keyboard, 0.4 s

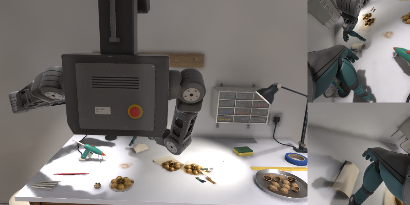R -73 593 1267, 1 100 1, 73 -1 69, 96, tips 15 -33 110, 21 125 112, 4 125 114, -13 125 110. L -333 506 1279, -6 100 -1, -100 -6 0, 96, tips 15 11 124, 21 -104 124, 4 -105 125, -13 -105 122. Base. Camera 1395, 0 25 97, 100 -2 0

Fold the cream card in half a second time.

R> a1 f26 w3 i1 e1 thumb 0 5 3 index 0 -5 3 middle 0 -2 2 ring 0 -3 2 L> x1
